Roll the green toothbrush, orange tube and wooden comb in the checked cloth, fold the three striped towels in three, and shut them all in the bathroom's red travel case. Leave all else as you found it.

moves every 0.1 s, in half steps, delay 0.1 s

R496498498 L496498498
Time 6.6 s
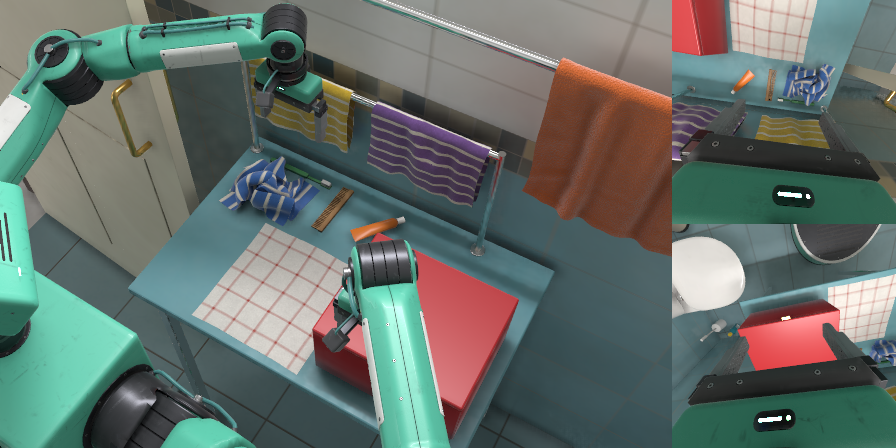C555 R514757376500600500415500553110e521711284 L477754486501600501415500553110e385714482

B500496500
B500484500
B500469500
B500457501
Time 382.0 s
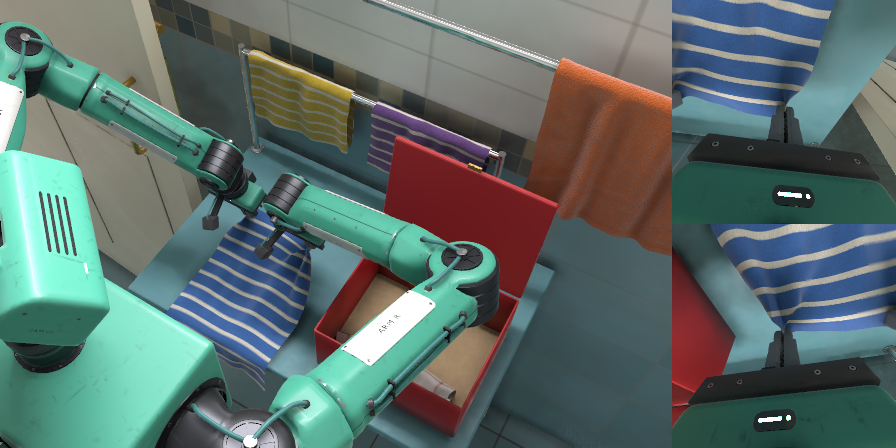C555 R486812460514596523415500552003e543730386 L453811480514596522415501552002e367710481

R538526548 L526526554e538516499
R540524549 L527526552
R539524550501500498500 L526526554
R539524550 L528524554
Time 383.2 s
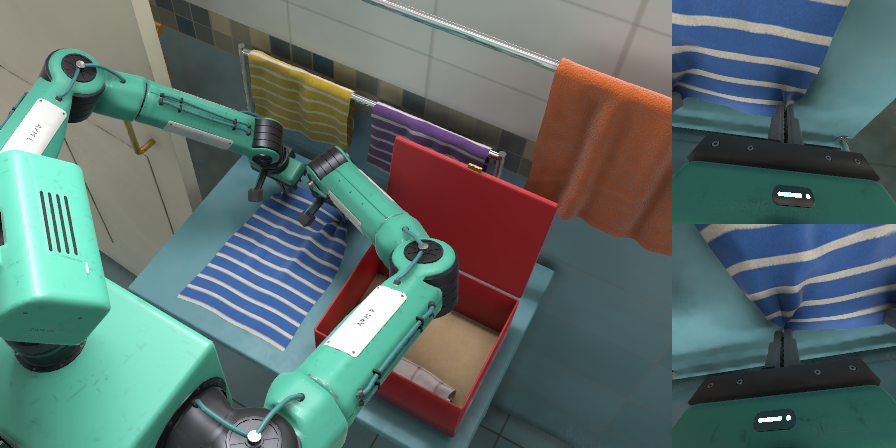C555 R502826487514596523415500552003e530739394 L470826507514596523415500552002e385722479

hold
hold
R501498498500500500500 L499498497500500500500
hold
hold
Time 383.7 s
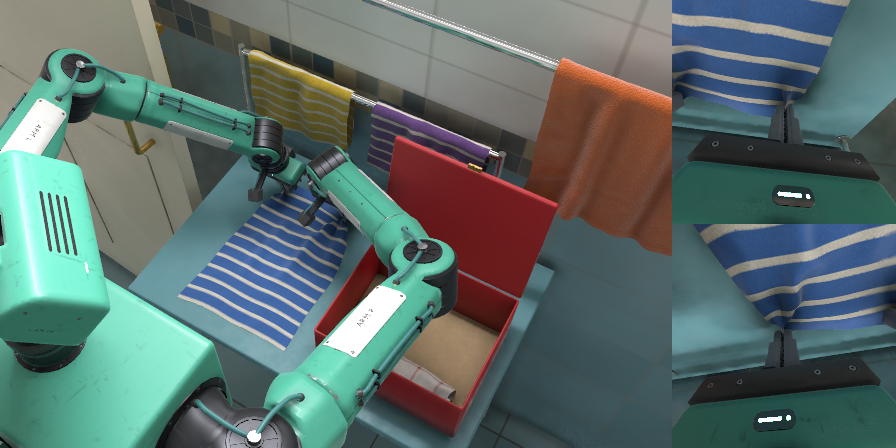C555 R502826487514596523415500552003e530739394 L470825506515596523415501552002e385722479

hold
R499498497500500500500 L499498497500500500500
hold
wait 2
R502498496500500500528 L498498499500500500528
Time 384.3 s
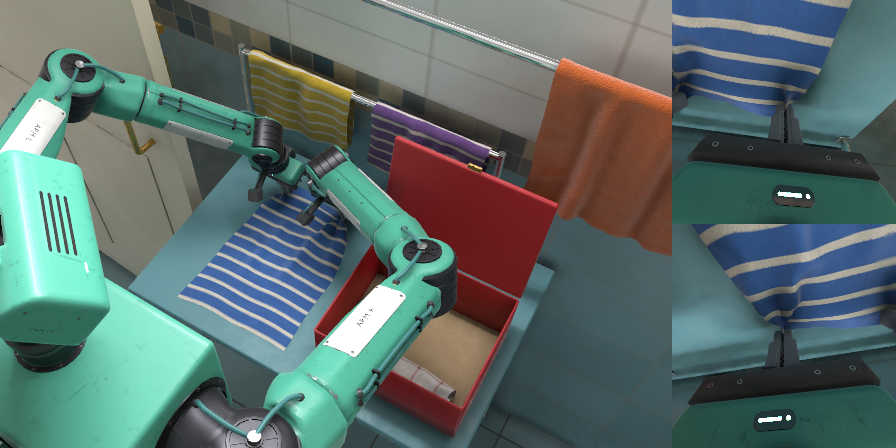C555 R502826487514596523415500552003e530739394 L470825506515596522415501552002e384722479

hold
R501498498
hold
hold
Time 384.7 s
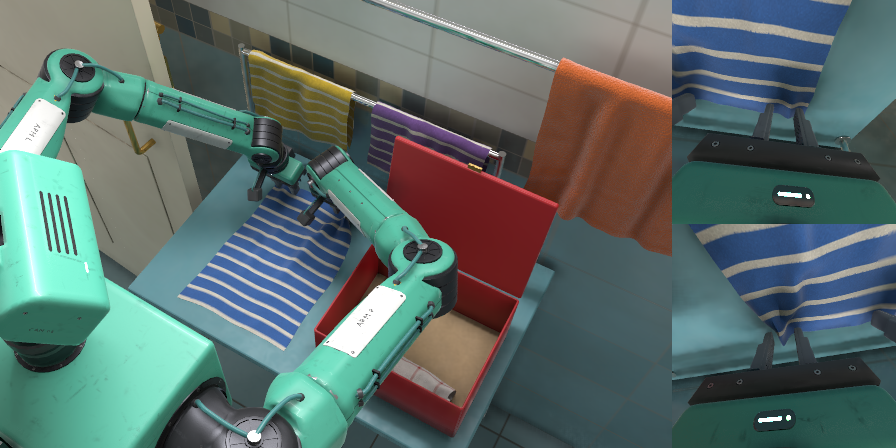C555 R502826487514596523415500552031e530739394 L470825506515596522415501552030e384722479

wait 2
R499494497 L501496498502500501500
R504484495501502498500 L497484501503500503500
R509470491499502497503 L493468501500500504503
R504456486 L492454499498500505500
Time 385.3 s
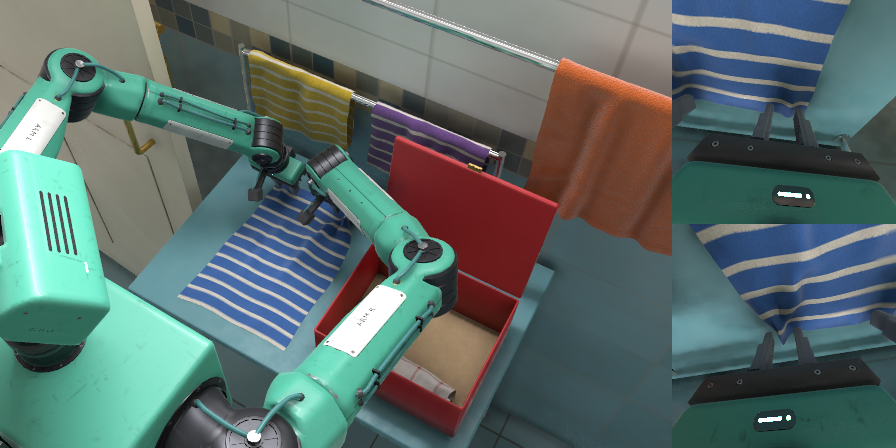C555 R502825487514596523415500552031e530738394 L470824507514596523415500552030e384722479

R495450482495500502500 L490450489495500506500
R485452469490500507500 L483452475490500507500
R480458456487500509505 L473458463488500508505e483472503
R476468447485500509500 L463466455487500509500
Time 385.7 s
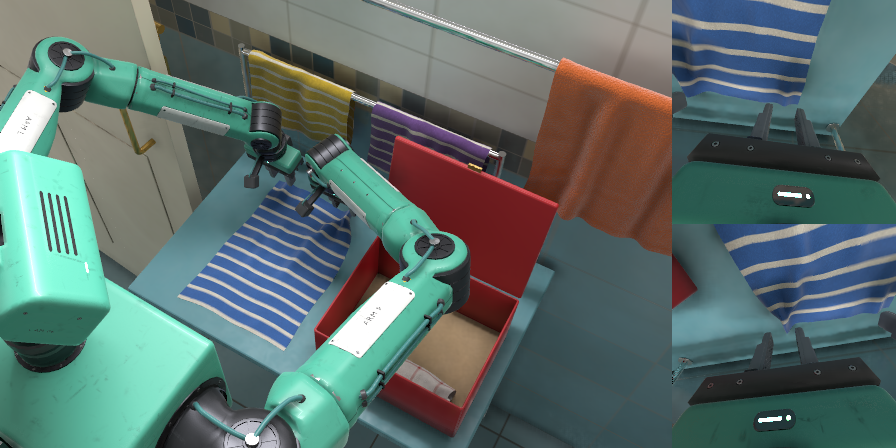C555 R502815483513597519415501553034e535733393 L467815504510598519415498552033e381716480

R474478442485500509500 L461476450485500509500
R474488442485500509500 L461488450485498509500
R473496444487500509500 L463496450487498509500
R475504449488500508500e507506494 L467502457490500508500e488498501
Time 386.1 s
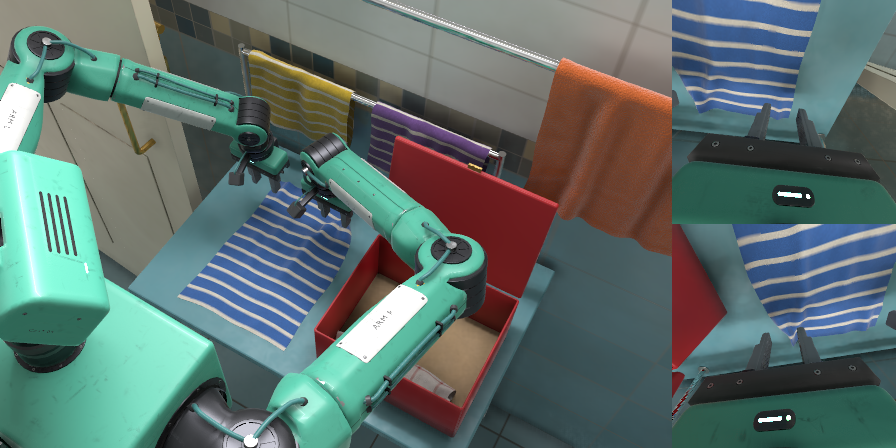C555 R496810471507599509415501553039e539730389 L459809494504600509415499552038e375712480

R479504455491500505500e505508494 L470504460490500507500e492498499
R484504467494500504500 L477502468494500504500
R489504475495500502500 L484502477495500502500
R494502484 L491502487
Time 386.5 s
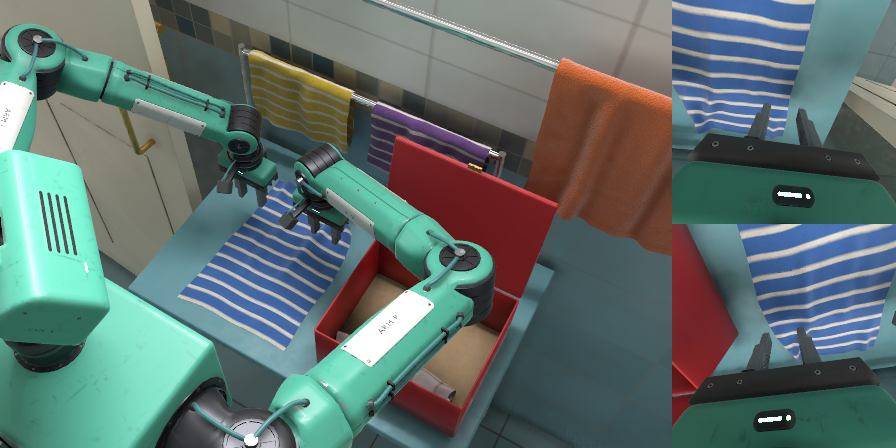C555 R492811462502600502415501553039e542731387 L453810486499600503415498552038e372711481

hold
hold
hold
hold
R500508500 L503508497
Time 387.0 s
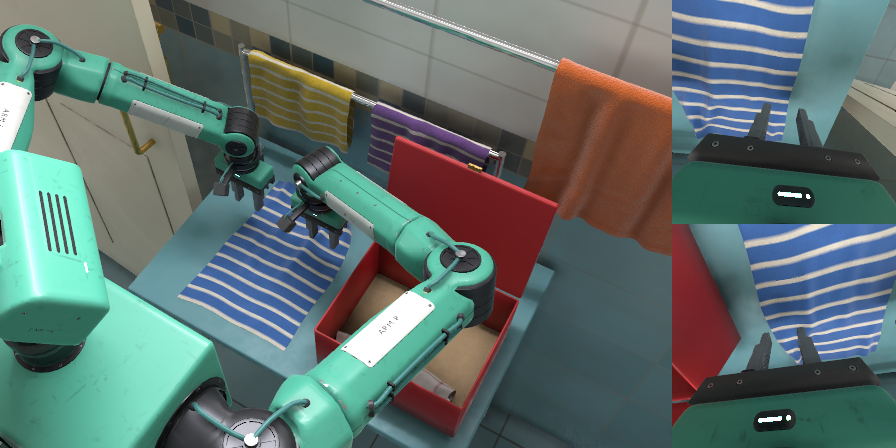C555 R491812461502600500415502553039e542731387 L452811485499600501415499552038e371711481

R501520503501500503500 L506520496
R503532503501498503500 L507532494500498500500
R505538504 L510538493
R505542504499498502500 L510540493501498498500
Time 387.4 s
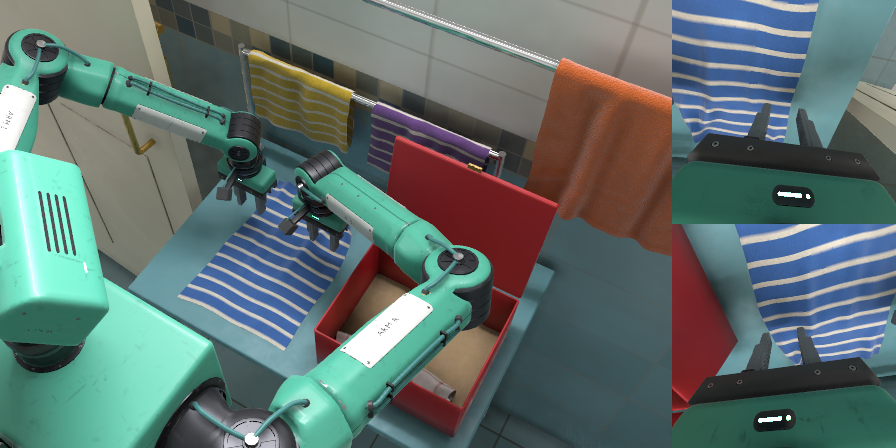C555 R491816461501600501415500552039e541734387 L453815485499600501414499552038e373714480

R505540504499498502500 L510540493501498498500e523524497
R503536503 L507536494500498500500
R501530503502498501500 L507530494500498500500
R502524501 L507522494
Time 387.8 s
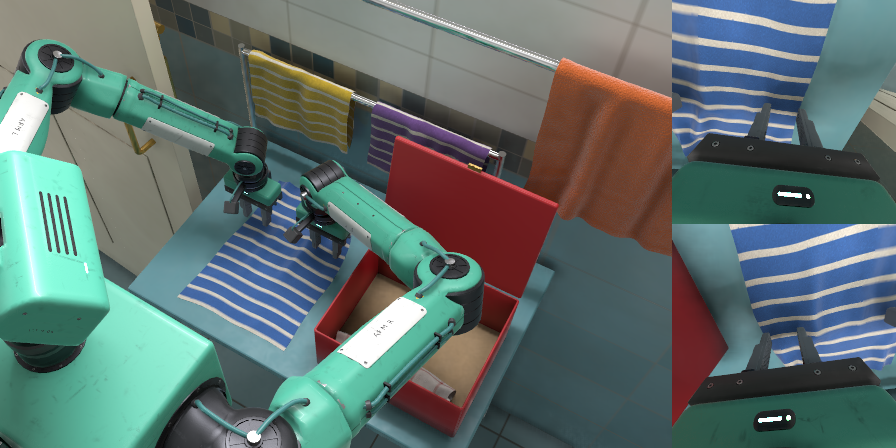C555 R492825463500600500414500551039e538739387 L455824484499600501414499550038e377719480

R502516501500498500500 L504516495
hold
hold
hold
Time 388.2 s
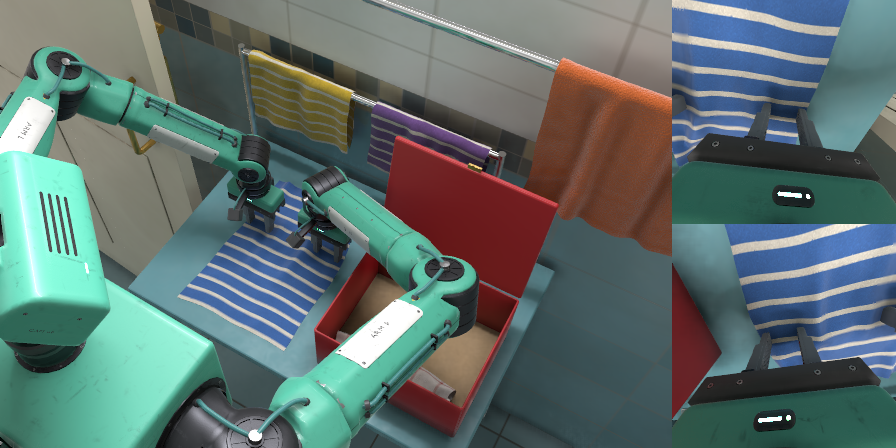C555 R492829463500600500413500550039e537741388 L456828483499600500413499550038e379722480

hold
R501500498 L501500498
R499502497 L500502500
R499506497 L499504497
R499506497 L499504497
